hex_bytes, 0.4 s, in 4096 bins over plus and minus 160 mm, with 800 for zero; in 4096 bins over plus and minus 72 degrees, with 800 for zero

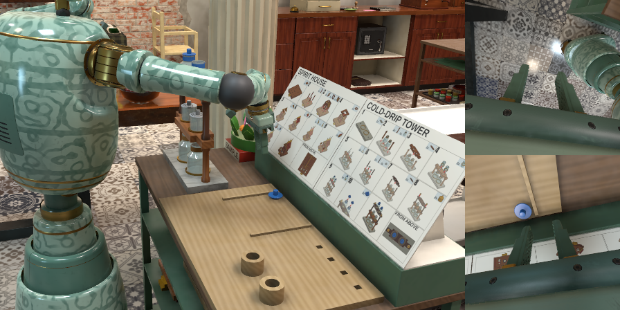R 106 590 1541, 14 99 6, -35 -1 94, 31. L -546 434 1993, 0 100 0, 40 0 -92, 41. Base. Camera 1520, 1 37 93, 100 -2 0

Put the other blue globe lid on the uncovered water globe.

7B862EB587FA7ED805B718018047FE800800800A0D800800800
